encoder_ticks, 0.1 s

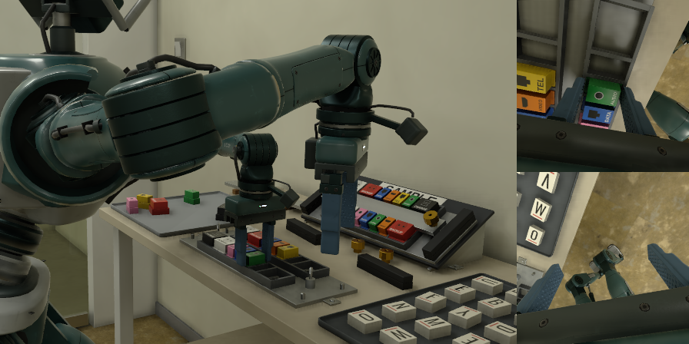R joints 127 75 -112 116 -75 99 72, 370 -345 212, 0 0 -100, -52 -86 0, 110. L joints 72 30 -84 115 -105 94 14, 367 71 37, 0 1 -100, -94 -34 -1, 47. Torso joints 319. Base. Camera 79 -1062 435, 24 95 -19, 97 -24 3
3497,2900,778,3372,1191,3171,2867,110,2869,2384,1091,3356,848,3122,2207,47,319,0,0,2048

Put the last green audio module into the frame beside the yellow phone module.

3497,2900,778,3372,1191,3171,2867,110,2884,2384,1104,3362,868,3136,2212,47,319,0,0,2048
